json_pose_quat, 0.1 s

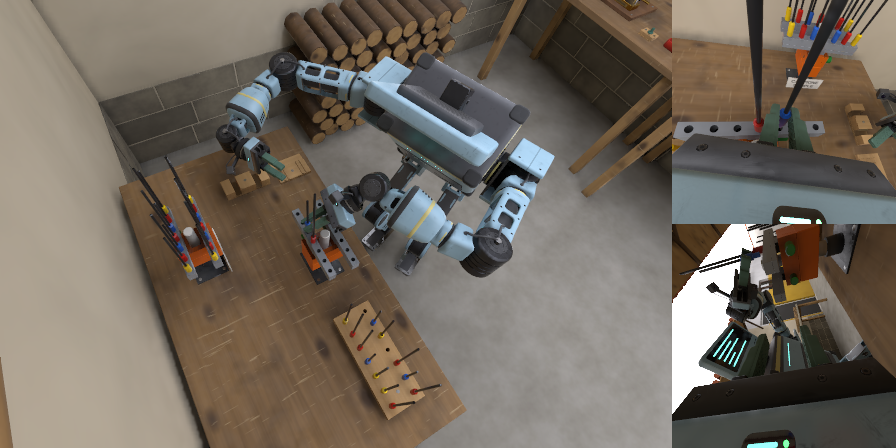R 492 -321 938, -7 100 0, 0 0 -100, 44. L 602 -117 1001, 68 -46 -57, -56 -83 0, 14. Base. Camera 948 181 1876, -40 -25 -88, -63 78 7
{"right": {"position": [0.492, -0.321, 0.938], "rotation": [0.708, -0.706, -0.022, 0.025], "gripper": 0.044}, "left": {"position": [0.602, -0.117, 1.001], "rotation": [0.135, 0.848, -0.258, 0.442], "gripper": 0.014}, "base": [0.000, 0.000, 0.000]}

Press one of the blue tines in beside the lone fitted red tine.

{"left": {"position": [0.600, -0.117, 0.995], "gripper": 0.000}}
